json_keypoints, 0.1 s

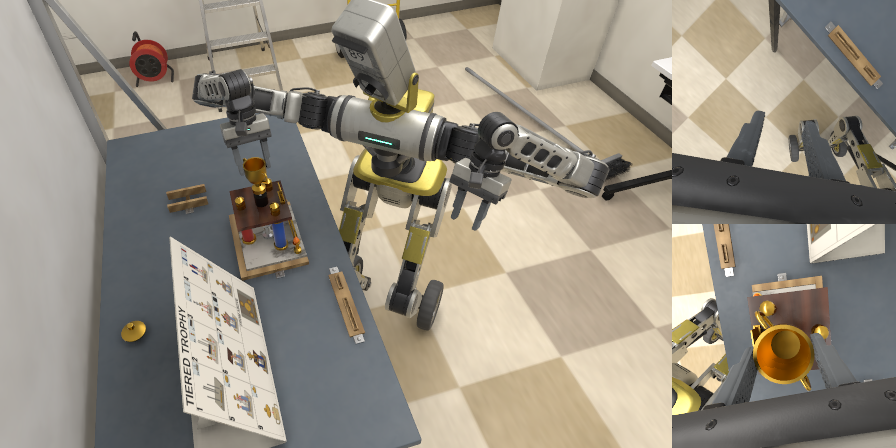R 340 -249 281, 19 19 -96, 72 -69 0, 57. L 333 287 293, 28 -9 -95, -29 -96 0, 42. Base. Camera 1137 366 1106, -61 -30 -73, -41 91 -4
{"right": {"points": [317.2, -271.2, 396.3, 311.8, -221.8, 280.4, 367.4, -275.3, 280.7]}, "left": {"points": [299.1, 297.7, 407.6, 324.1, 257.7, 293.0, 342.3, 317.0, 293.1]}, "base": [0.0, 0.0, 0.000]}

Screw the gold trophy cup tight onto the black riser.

{"right": {"points": [317.7, -271.2, 393.3, 315.9, -225.3, 277.4, 364.3, -271.8, 277.7]}, "left": {"points": [299.0, 297.8, 407.6, 324.1, 257.8, 293.0, 342.3, 317.1, 293.1]}}
